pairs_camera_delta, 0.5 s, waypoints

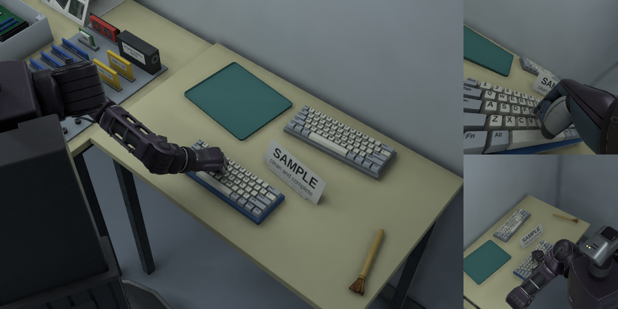R -35 35 1558, 30 46 83, 90 -43 -8, 0, tips 18 37 67, 15 40 105, 5 37 63, -9 33 55, -19 33 50. Base. Camera 1260, -2 -64 -76

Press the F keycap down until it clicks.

position x=-15 y=+0 z=+17 rotation rx=+0.1 ry=+0.0 rz=+0.0 thumb thumb_x=+0 thumb_y=+1 thumb_z=+0 index index_x=+0 index_y=+0 index_z=+0 middle middle_x=+0 middle_y=+0 middle_z=+1 ring ring_x=+0 ring_y=+0 ring_z=+0 little little_x=+0 little_y=+0 little_z=+0 | base forward=+0 left=+0 turn_left=+0.0
